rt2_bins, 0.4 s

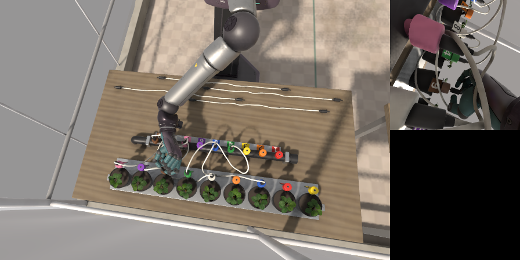R 781 -172 126, 86 -45 -24, 49 85 18, 10, tips 17 29 106, 18 65 108, 7 43 74, -10 40 66, -22 39 59. Base. Camera 865 17 909, -30 -11 -95, -15 99 -7

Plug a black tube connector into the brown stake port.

0 130 130 138 121 140 134 229 128 128 128 128 128 128 128 128 128 128 128 128 128 128 128 128 128 128
